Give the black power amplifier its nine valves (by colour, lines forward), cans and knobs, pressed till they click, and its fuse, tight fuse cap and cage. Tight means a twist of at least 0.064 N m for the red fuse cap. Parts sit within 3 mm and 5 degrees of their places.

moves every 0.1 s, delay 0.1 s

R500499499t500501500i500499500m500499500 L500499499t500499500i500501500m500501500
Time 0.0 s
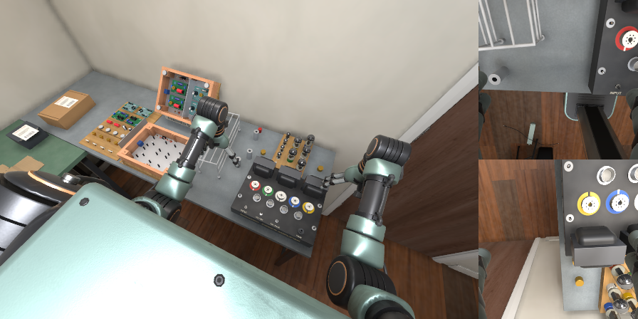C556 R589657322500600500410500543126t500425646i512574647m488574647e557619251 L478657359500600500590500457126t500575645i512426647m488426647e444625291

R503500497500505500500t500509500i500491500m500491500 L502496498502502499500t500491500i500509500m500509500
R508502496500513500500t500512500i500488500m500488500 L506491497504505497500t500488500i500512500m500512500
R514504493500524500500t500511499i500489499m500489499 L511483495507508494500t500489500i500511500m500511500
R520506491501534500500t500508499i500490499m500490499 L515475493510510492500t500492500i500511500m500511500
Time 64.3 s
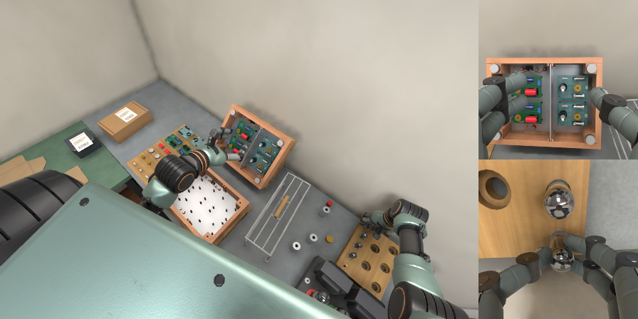C556 R632706306509599511426500567009t500487644i512514646m488512646e584619239 L493622350557538573576510436059t500539646i512463647m488463647e414623246

R499479498
R496468494499500501500
R490462488498499503500
R485458480497498504500
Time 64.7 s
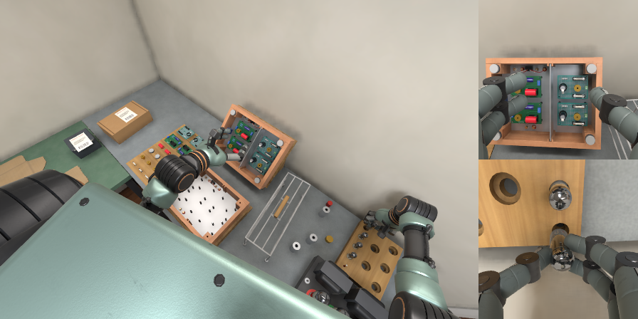C556 R631697305509599510426500567009t500487644i512514646m488512646e584620235 L493622350557538573576510436059t500539646i512463647m488463647e414623246

R480457473497497505500
R478459467497496504500
R478462465498496504500
R481467466498496504500
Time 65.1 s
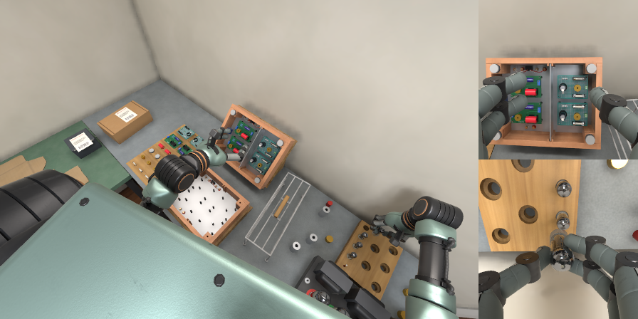C556 R623679294503600506423498564009t500487644i512514646m488512646e583624222 L493622350557538573576510436059t500539646i512463647m488463647e414623246

R485474470499497503500
R489482478499498502500
R493487484t500534478i500469483
R496493492500499501500
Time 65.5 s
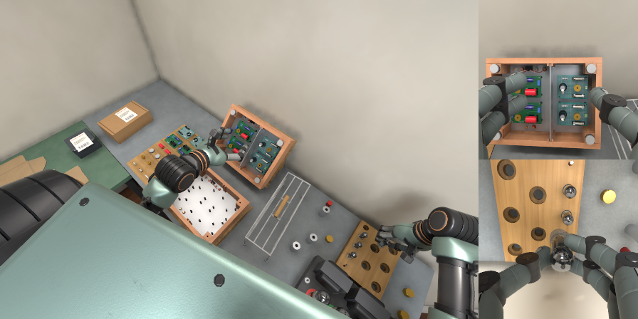C556 R617670283500600505421497561009t500487644i512514646m488512646e586624209 L493622350557538573576510436059t500539646i512463647m488463647e414623247

hold
hold
hold
B498500496
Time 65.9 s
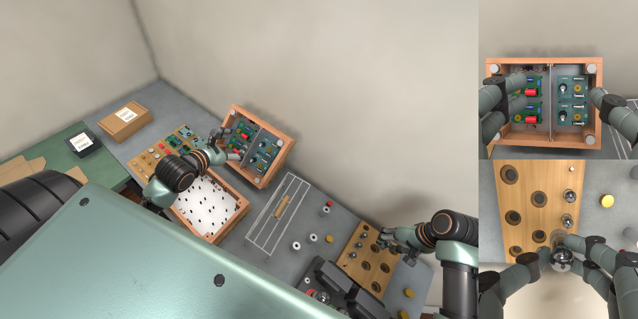C556 R617669282499600505420496560009t500487644i512513646m488512646e587623206 L493622350557538573576510436059t500539646i512463647m488463647e414623247

B490502483
B479504465
B469506448
B463507438
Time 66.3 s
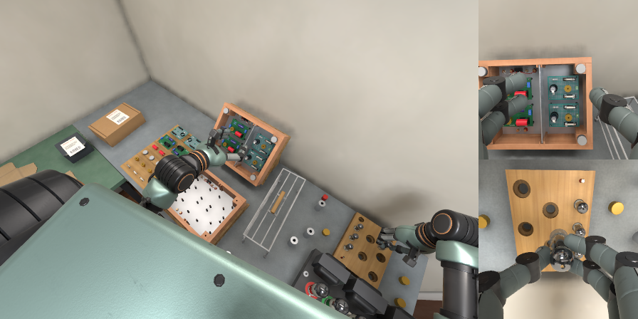C557 R616669280499600505420496560009t500487644i512513646m488512646e587623207 L493623349557538573576510436059t500539646i512463647m488463647e413622244

B461508435
B462507437
B468506446
B479504462
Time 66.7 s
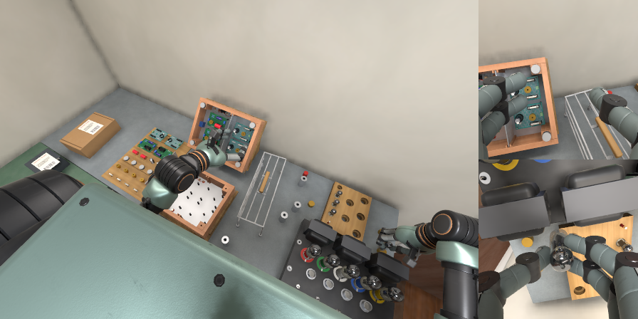C556 R617669282499600506420496560009t500487644i512513646m488512646e589623211 L493622351557537573576510436059t500539646i512463647m488463647e415623248

B491502482
hold
R502501504499500500500
hold
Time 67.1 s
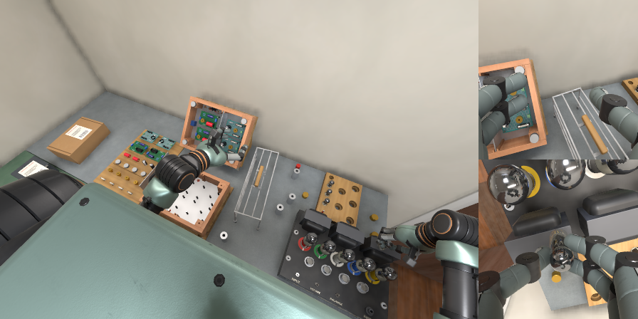C556 R617669282499600505420496560009t500487644i512513646m488512646e587623207 L494622351557538573576510436059t500539646i512463647m488463647e415623247

hold
hold
hold
hold
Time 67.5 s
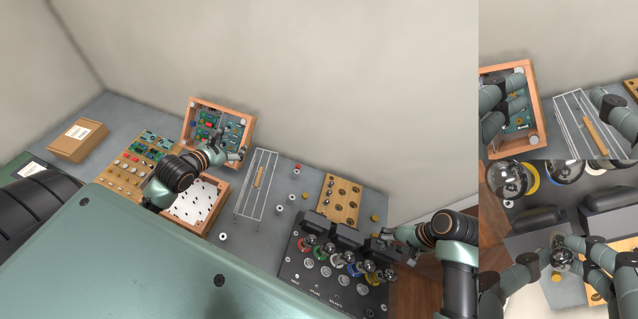C556 R617669282499600505420496560009t500487644i512513646m488512646e587623206 L493622350557538573576510436059t500539646i512463647m488463647e414623246

hold
hold
hold
R497497492500499499500
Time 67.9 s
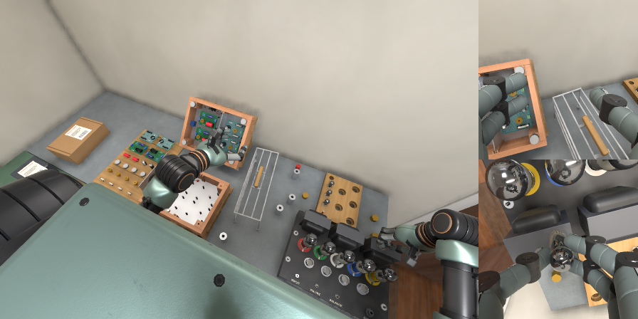C556 R617669282499600505420496560009t500487644i512513646m488512646e587623206 L493622350557538573576510436059t500539646i512463647m488463647e414623246

R494494483499497499500
R490490473499495499500
R487488467499494499500
R485491463499494499500
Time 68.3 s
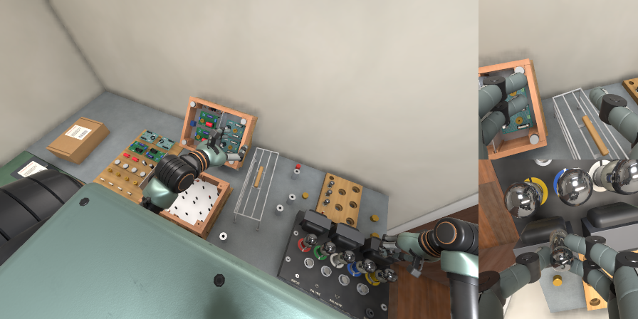C556 R614666274500600504417498556009t500487644i512513646m488512646e588622200 L493622350557538573576510436059t500539646i512463647m488463647e414623246

R484496464499494500500
R485507467500494501500
R486518471502494501500
R488529474503494500500
